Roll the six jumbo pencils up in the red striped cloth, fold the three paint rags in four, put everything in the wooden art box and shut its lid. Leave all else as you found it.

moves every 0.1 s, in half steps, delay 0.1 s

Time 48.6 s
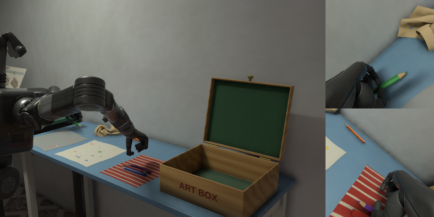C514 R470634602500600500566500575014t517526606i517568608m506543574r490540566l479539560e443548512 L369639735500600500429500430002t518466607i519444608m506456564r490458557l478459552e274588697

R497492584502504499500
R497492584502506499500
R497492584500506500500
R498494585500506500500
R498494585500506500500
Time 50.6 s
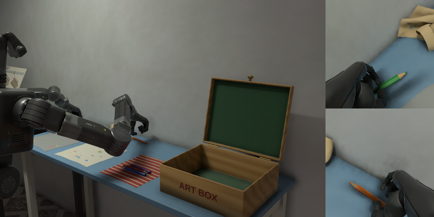C514 R468639676500600500576500565014t517526606i517568608m506543574r490540566l479539560e452613584 L369639735501600500429500430002t518466607i519444608m506456564r490458557l478459552e274587697

hold
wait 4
R500496497
hold
hold
hold
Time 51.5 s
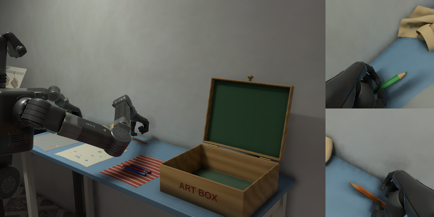C514 R469639676500600501576500565014t517526606i517568608m506543574r490540566l479539560e452614583 L369639735501600500429500430002t518466607i519444608m506456564r490458557l478459552e274587697

R499502498
R499508498
R499516498
R499520498
R499522498500502500500
R499520498
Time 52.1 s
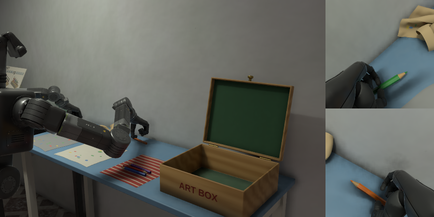C514 R469643676500600501576500565014t517526606i517568608m506543574r490540566l479539560e451615583 L369639735501600500429500430002t518466607i519444608m506456564r490458557l478459552e274587697

R498520501
R500518500
R499512498
R499506498499500498500
R499502498
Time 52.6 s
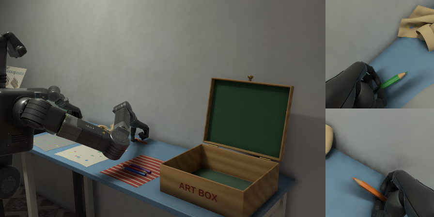C514 R469648676500600500576500565014t517526606i517568608m506543574r490540566l479539560e450617582 L369639735501600500429500430002t518466607i519444608m506456564r490458557l478459552e274587697

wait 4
R499498498
R499500498
hold
R499502498
hold
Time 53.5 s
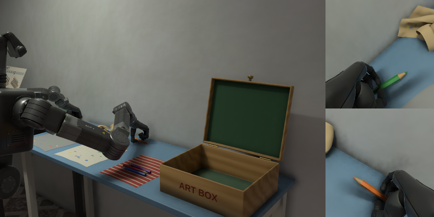C514 R469648676501600500576500565014t517526606i517568608m506543574r490540566l479539560e450617582 L369639735501600500429500430002t518466607i519444608m506456564r490458557l478459552e274587697

hold
R499500498
hold
hold
hold
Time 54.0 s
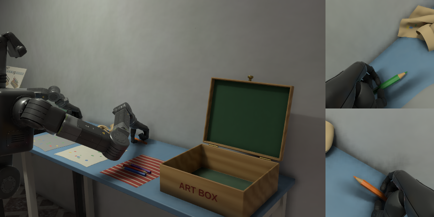C514 R469649676501600500576500565014t517526606i517568608m506543574r490540566l479539560e450617582 L369639735501600500429500430002t518466607i519444608m506456564r490458557l478459552e274587697

Rt500505500i500495500
hold
Ri500495500
Ri500495500
R499500498t500501500
Rt500502500i500495500
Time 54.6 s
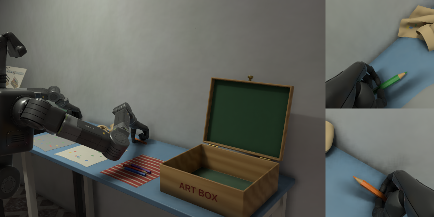C514 R469649676501600500576500565005t517532606i518560608m506543574r490540566l479539560e450617582 L369639735501600500429500430002t518466607i519444608m506456564r490458557l478459552e274587697

Rt500503500i500495500
Ri500498500
Rt501501499m500500499r500500499l500500499
Rt501503498i501497498m500500497r500500497l500500497
Rl501500497
Rt500504498i500496498m500500497r500500497
Ri500496499m500500497r500500497l501501498
Rm500500497r500500497l500500498
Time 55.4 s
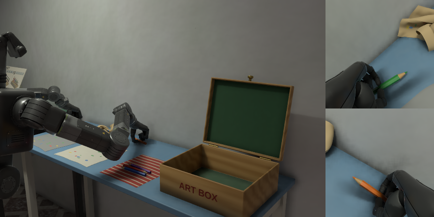C514 R469649676501600500576500565003t518533606i518558607m507544571r490540563l479539557e450617582 L369639735501600500429500430002t518466607i519444608m506456564r490458557l478459552e274587697

R499500498m500500497r500500497l500500498
Rm500500497r500501498l500500498
hold
Rm500501498r500501499l500501498
hold
Rm500501498r499501499l500501499
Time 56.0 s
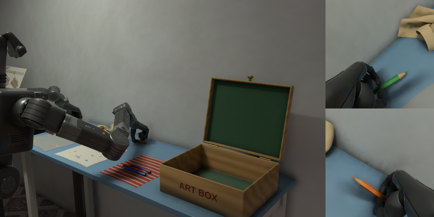C514 R469649676501600500576500565003t517534606i518558607m507545565r490541558l479541552e450617582 L369639735501600500429500430002t518466607i519444608m506456564r490458557l478459552e274587697

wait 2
R499492498
R499484498
R500478500
R499476498t500503499i501496498r500501499
R501468494
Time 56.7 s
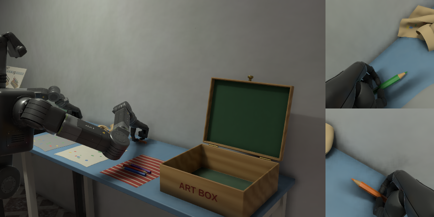C514 R469647676501600500576500565002t517534606i518557608m507545564r490541558l478541552e450616583 L369639735501600500429500430002t518466607i519444608m506456564r490458557l478459552e274587697

R500460487
R500448477
R500442467
R503452449498498501500
R504470434498496501500
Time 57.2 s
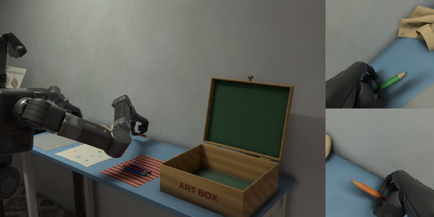C514 R469635671501600500576500565002t517534606i519557608m507545564r490542557l478541552e454613579 L369639735501600500429500430002t518466607i519444608m506456564r490458557l478459552e274587697

R505488422498494501500
R504492418501494502500
R504494418501494502500
R504496418e511476410
R506496417498496501500
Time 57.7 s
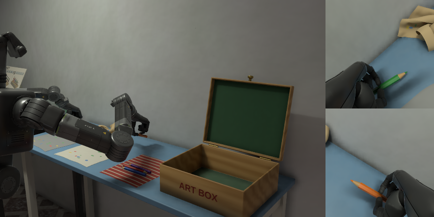C514 R470633654500600500573500568002t517534606i519557608m507545564r490542557l478541552e457611562 L369639735501600500429500430002t518466607i519444608m506456564r490458557l478459552e274587697

R505496415498494501500
R505496415500494500500
R505496415500494500500
R505496415
R504494418498496501500
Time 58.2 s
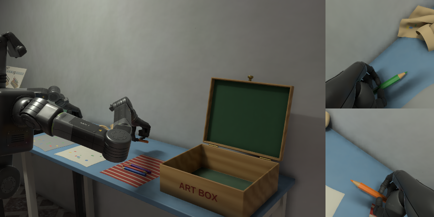C514 R472632633500600500570500571002t517534606i519557608m507545564r490542557l478541552e458600537 L369639735501600500429500430002t518466607i519444608m506456564r490458557l478459552e274587697

R503494419500494500500
R503494419500494500500e467310435
R502494418498494501500
R504492418500496503500
R506494417501494502500
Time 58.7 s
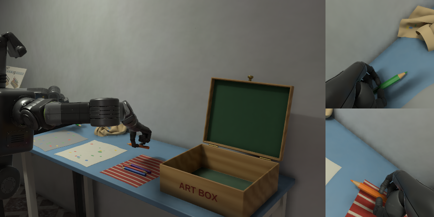C514 R474632611500600499567501575002t517534606i519557608m507545564r490542557l478541552e449554517 L369639735501600500429500430002t518466607i519444608m506456564r490458557l478459552e274588697

R505496415
R503498419500496500500
R502506425500494500500
R500522442
R498534458
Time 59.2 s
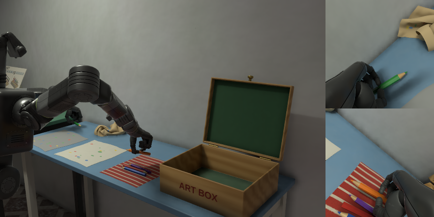C514 R475632592500600500564500577002t517534606i519557608m507545564r490542557l478541552e438539513 L369639735501600500429500430002t518466607i519444608m506456564r490458557l478459552e274588697

R497536477498500501500
R499528483
R498514491
L497498500
hold
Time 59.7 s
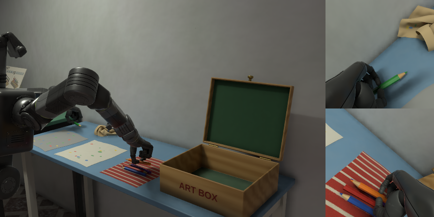C514 R475640586499600500563501578002t517534606i519557608m507545564r490542557l478541552e437542510 L369639735500600500429500430002t518466607i519444608m506456564r490458557l478459552e274588697

hold
hold
hold
R496498501
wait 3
R498500501502502499500t501503499i501495497
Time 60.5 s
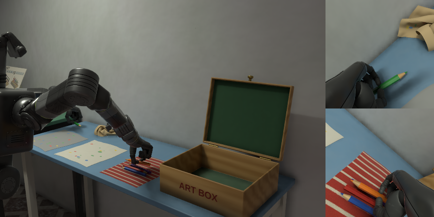C514 R475640586499600499563501577002t517534606i519557608m507545564r490542557l478541552e438542510 L369639735500600500429500430002t518466607i519444608m506456564r490458557l478459552e274588697

R498504501502504499500
R499508498502506499500
R499510498499506498500
R497512500499508498500
R497510500502506499500
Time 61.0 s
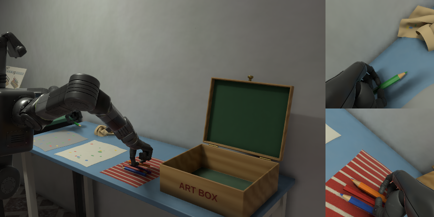C514 R475642586500600500566500575002t518534606i519557607m507545564r490542557l478541552e438546508 L369639735500600500429500430002t518466607i519444608m506456564r490458557l478459552e274588697

R499508498502506499500
R499504498t500502499i500497498
Rt500501500i500499500
R497498500t500499500i500501500
Rt500498500
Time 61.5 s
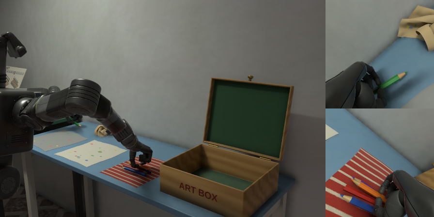C514 R475644586500600500569500573002t518534607i519557608m507545564r490542557l478541552e439550507 L369639735500600500429500430002t518466607i519444608m506456564r490458557l478459552e274588697

Rt500498500i500502500
Rt500497500i500503500
Rt499495500i499507500m500499502r500499502l500500501
Ri499507500m500499505r500498503l500499504
Rm500499507r500497504
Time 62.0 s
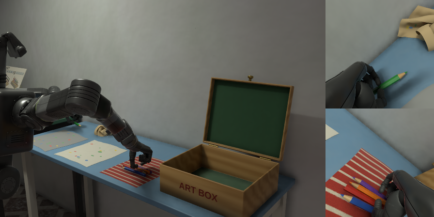C514 R475644586500600500569500573011t517528606i518564608m507544566r490541559l478541554e439550507 L369639735500600500429500430002t518466607i519444608m506456564r490458557l478459552e274588697

Rm500500506r500498503l500500502
Rm500500505r500500502l500500502
Rr500500502
Rr500500502
Rr500500502l501500502
hold
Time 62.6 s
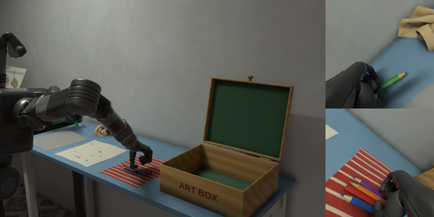C514 R475644586500600500569500573013t517527606i518566608m507544574r490539565l479540559e439550507 L369639735500600500429500430002t518466607i519444608m506456564r490458557l478459552e274588697

Rr500501502
Rl500499501
hold
R497494500
R497488500
R499478498i499501500
R499468498
R497464500t500499500
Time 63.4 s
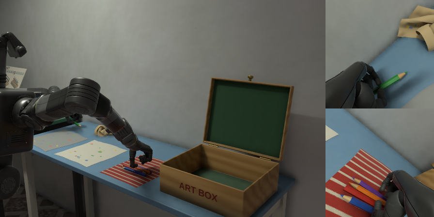C514 R475641586500600500569500573013t517527606i517567608m507544574r490540566l478539560e438547507 L369639735500600500429500430002t518466607i519444608m506456564r490458557l478459552e274588697

R497466500
R497472500
R497478500
R497486500
Lt500497499
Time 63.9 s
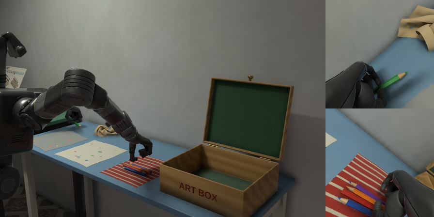C514 R475635586500600500569500573014t517526606i517567608m507544574r490540566l478539560e435542508 L369639735500600500429500430002t518466607i519444608m506456564r490458557l478459552e274588697

hold
hold
R503496500500508500500
R510494500500516500500
R517494499500524500500
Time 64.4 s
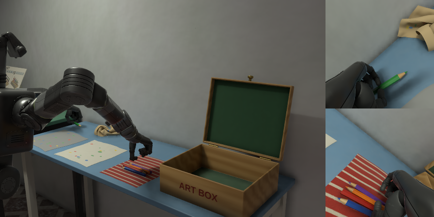C514 R476635586500600500570500571014t517526606i517567608m507544574r490540566l478539560e435542508 L369639735500600500429500430002t518467607i519444608m506456564r490458557l478459552e274588697

R524494499500530500500
R527494499500534500500
R527492499500536500500
R527492499500534500500
R527492499499534498500
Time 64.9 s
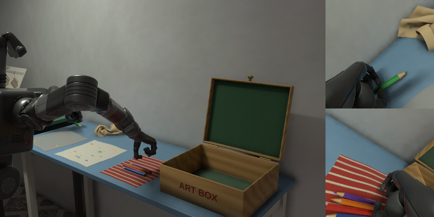C514 R482634586500600500587500549014t517526606i517567608m507544574r490540566l478539560e439548508 L369639735500600500429500430002t518467607i519444608m506456564r490458557l478459552e274588697

R527494499499534498500
R527492499499536498500
R527492499500536500500
R526492500500534500500
R527494499500534500500
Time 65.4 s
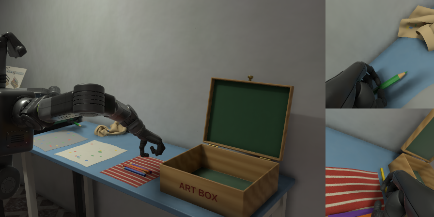C514 R490632586500600500598500520014t517526606i517567608m507544574r490540566l478539560e444555511 L369639735500600500429500430002t518467607i519444608m506456564r490458557l478459552e274588697

R527494499500534500500
R527494499500534500500
R527492499499536498500
R526494500499536498500
R526494500499534498500
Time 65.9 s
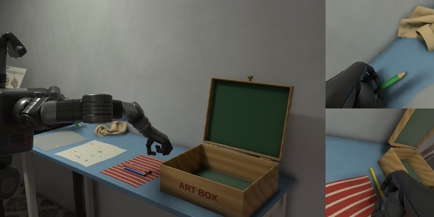C514 R497631586500600500600500493014t517526606i517567608m507544574r490540566l478539560e449562514 L369639735500600500429500430002t518467607i519444608m506456564r490458557l478459552e274588697

R527498499500534500500
R529500498500534500500
R532508498500534500500
R532512498499534498500
R529520498499534498500
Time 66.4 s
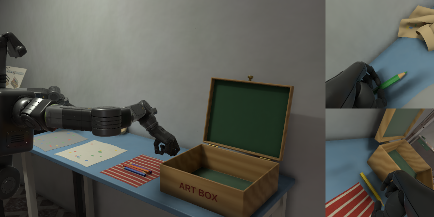C514 R504632586500600500593500464014t517526606i517567608m507544574r490540566l478539560e454574520 L369639735500600500429500430002t518467607i519444608m506456564r490458557l478459552e274588697

R528522496500534497500
R526522495500532500500
R523518497500528500500
R517514499500522500500
R512510499499514498500
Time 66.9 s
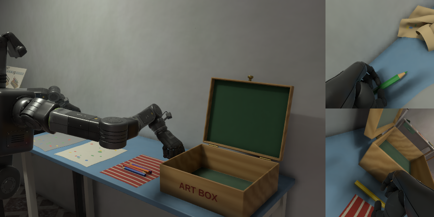C514 R512638585499600500578501438014t517526606i517567608m507544574r490540566l478539560e458588530 L369639735500600500429500430002t518467607i519444608m506456564r490458557l478459552e274588697

R506502498499508498500
hold
hold
hold
R497504500
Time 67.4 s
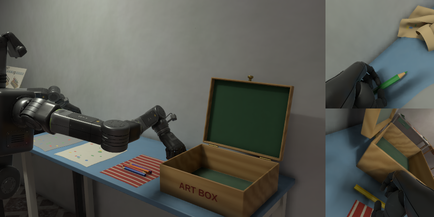C514 R514639585500600500575500434014t517526606i517567608m507544574r490540566l478539560e458589531 L369639735501600500429500430002t518467607i519444608m506456564r490458557l478459552e274588697

R499510498
R499520498502498499500
R500524497
R499526496
R499522498
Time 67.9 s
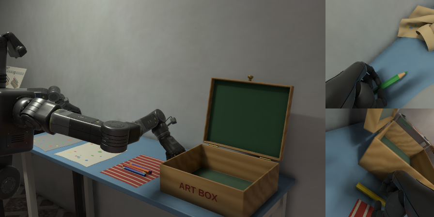C514 R514645585500600500575500434014t517526606i517567608m507544574r490540566l478539560e458590531 L369639735500600500429500430002t518467607i519444608m506456564r490458557l478459552e274588697

R499516498
R499510498
R499504498
hold
hold
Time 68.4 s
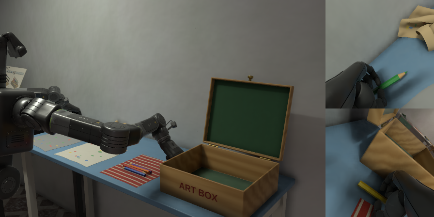C514 R514648585500600500575500434014t517526606i517567608m507544574r490540566l478539560e458591531 L369639735500600500429500430002t518467607i519444608m506456564r490458557l478459552e274588697

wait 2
R497498500
hold
R497500500
R499500498
R499500498
R497500500
R497500500
